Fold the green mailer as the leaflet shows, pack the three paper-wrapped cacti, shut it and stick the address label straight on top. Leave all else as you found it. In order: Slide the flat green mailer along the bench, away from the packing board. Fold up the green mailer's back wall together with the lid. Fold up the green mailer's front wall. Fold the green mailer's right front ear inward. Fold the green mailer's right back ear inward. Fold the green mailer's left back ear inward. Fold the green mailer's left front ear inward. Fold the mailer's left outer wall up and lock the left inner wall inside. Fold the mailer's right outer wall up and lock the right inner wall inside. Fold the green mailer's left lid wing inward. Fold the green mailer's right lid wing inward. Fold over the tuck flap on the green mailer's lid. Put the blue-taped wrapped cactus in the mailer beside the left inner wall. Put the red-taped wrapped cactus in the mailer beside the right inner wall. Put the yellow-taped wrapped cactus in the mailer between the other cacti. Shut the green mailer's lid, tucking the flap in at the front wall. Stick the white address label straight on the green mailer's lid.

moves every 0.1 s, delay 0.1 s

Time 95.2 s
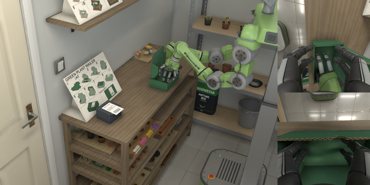C533 R565827786500600500453500412095t518444647i518556647m482556647r482445647e641771774 L556803756469594515415466540056t519536646i518464646m482464646r482536647e628775700

R501487500t500506500i500495500m500495500r500506500 L503501501502488496500t500506500i500494500m500494500r500506500
R501474501t500512500i500489500m500490500r500511500 L504501503504476493500t500511500i500489500m500489500r500511500
R502465504t500512500i500488500m500489500r500512500 L505501504504472492500t500516500i500484500m500484500r500516500
R505463509500499500500i500488500m500489500r500512500 L506503503504472491500t500514500i500485500m500485500r500515500
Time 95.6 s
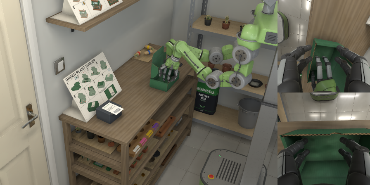C533 R565818787500600500453500412076t518455647i518547647m482547647r482454647e641768775 L557803757474596511405472512077t519547647i518454646m482454647r482546647e626774703

R510470521500496500500t500504500i500489500m500489500r500510500 L505502503504472491500
R515483532501490500500t500503500i500495500m500495500r500505500 L505501504504471492500
R518492538502474502500t500505500i500496500m500495500r500504500 L505502510502468492500
R519495540502459503500 L506502517501466491500
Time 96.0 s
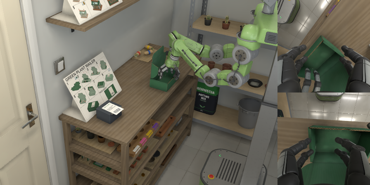C533 R569809797499600501465500406063t518459647i518538647m482539647r482462647e642766778 L559804759481598508405484473094t519555647i518445646m482445647r482555647e624773705

R515494541503452503500t500501500m500499500r500501500 L506503524500464491500
R510492542503451504500t500507499i500488498m500489498r500512498 L505505528499463491500
R505490542503451504500t500502500i500499500m500499500r500501500 L501509528500463491500
R501489541503451504500t500507499i500492499m500491499r500508499e500478521 L498513525500466492500e489495514
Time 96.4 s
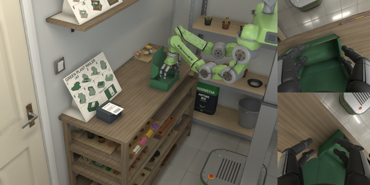C533 R574806816492600501534503406051t518465646i518532646m482533646r482468646e648765785 L561807770493600499432495427095t519555646i518445646m482445647r482556647e618768715

R499490533503451504500t500499501i500505501m500504501r500495501e499484512 L497519518500479495500e488494515
R500493522503454504500t500498500e498486514 L497524511
R501496511502471502500 L499528504
R502496502501490501500 L500528500
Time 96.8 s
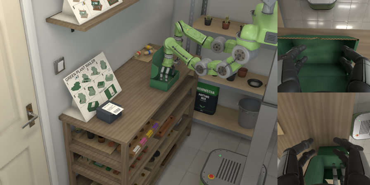C533 R574803829487599497586509449054t518465647i518535647m482535647r482466647e648758793 L560816777500600497453498412095t519555646i518445646m482445647r482556647e612765723

L500524498
L500518498
R500500499 L501515498
L501513498
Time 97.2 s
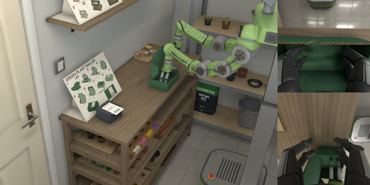C533 R574803829487599497587510452056t518464646i518536647m482536647r482464647e648757794 L560827777500600498452498412095t519555646i518445646m482445647r482556647e613768722

L502513497
L502514496
L503515496
hold
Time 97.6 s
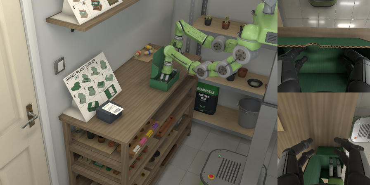C533 R574803829487599497587510452056t518464646i518536647m482536647r482464647e648757794 L559828777499600500452500412095t519555646i518444646m482444646r482556646e613769721

Li500500501
Li500499502
Lm500499501
hold
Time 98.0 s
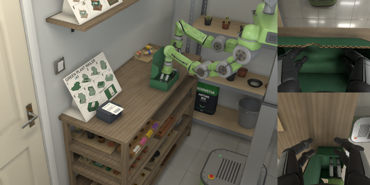C533 R574803829487599497587510452056t518464646i518536647m482536647r482464647e648757794 L559828778499600501452500412095t519556646i518445646m482445646r482556646e613769721

R499500500
R498500500
hold
Li500498501r500499501
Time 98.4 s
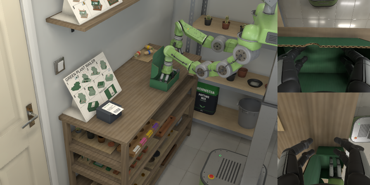C533 R574803829487599497587510452056t518464646i518536647m482536647r482464647e648757794 L559828777499600501452501412095t519556646i518445646m482445647r482556646e613769721

Lm500498500
hold
R492501503
R480503507500499500500
R476503501
R481502486 Li500498501
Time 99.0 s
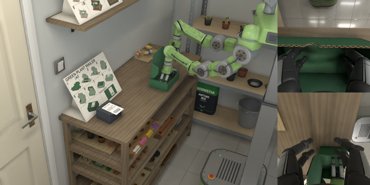C533 R570803830487599497588510453056t518464646i518536647m482536647r482464647e644755795 L559828777499600501452500412095t519556646i518445646m482445647r482556646e612769721

R494501478
R511500479 Li500497501
R521500481 Lm500498500r500499502
R523501480
